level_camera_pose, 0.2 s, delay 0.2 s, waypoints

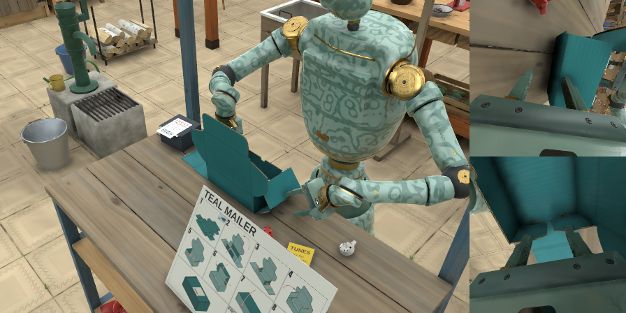R -40 912 1228, -3 100 0, -73 -2 -68, 61. L 173 947 1002, -66 61 44, -38 -77 51, 54. Base. Camera 1001, 0 61 80, 100 1 0
R490728557497600500427498432061 L543737500434561544462423551054 B500500500

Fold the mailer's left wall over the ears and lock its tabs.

R490731557498600499427498432063 L538736507435561544462423551062
